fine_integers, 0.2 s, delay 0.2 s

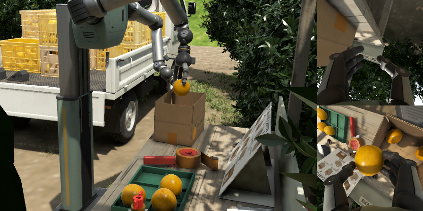R 492 -59 296, 8 -43 -90, -43 80 -42, 67, tips 0 -44 145, 23 36 147, 0 41 147, -23 33 146. L 455 329 127, 77 -44 -46, 39 90 -22, 32, tips 0 25 144, 23 -23 146, 0 -24 147, -23 -24 146. Base. Camera 892 -1725 683, -28 92 -28, 95 30 3
49155,-5908,29650,7030,-29593,6929,6733,0,-4430,14483,2303,3586,14697,0,4073,14667,-2303,3316,14587,45527,32906,12744,2844,20614,-4739,3157,0,2530,14450,2303,-2343,14623,0,-2397,14658,-2303,-2433,14619,0,0,0

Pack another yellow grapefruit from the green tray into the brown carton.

50020,-3659,20924,6866,-29414,7735,5252,0,-2235,14109,2303,2332,14481,0,2275,14378,-2303,2710,14488,45567,32882,12710,2847,20617,-4742,3205,0,2506,14469,2303,-2351,14618,0,-2406,14652,-2303,-2442,14613,-10,-12,-1
